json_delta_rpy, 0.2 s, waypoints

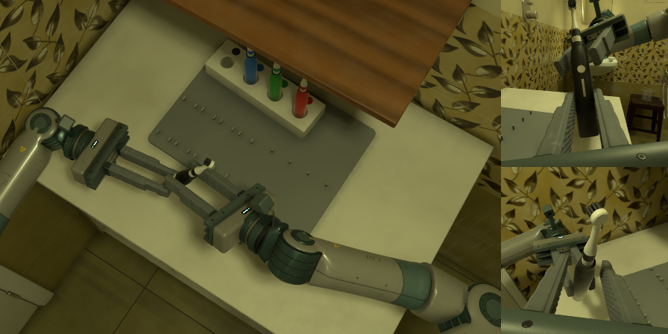R 607 -19 1043, 63 73 -28, 63 -69 -37, 46. L 612 15 993, -42 -91 0, -89 41 19, 26. Base. Camera 234 -137 2109, 34 0 -94, -1 -100 0

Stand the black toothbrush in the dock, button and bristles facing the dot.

{"right": {"position": {"x": -35.5, "y": 20.8, "z": 17.8}, "rotation": {"roll": -1.3, "pitch": -6.6, "yaw": 9.1}}, "left": {"position": {"x": -36.9, "y": 11.0, "z": 28.1}, "rotation": {"roll": -1.7, "pitch": 6.2, "yaw": -9.6}, "grip": 0.00}}
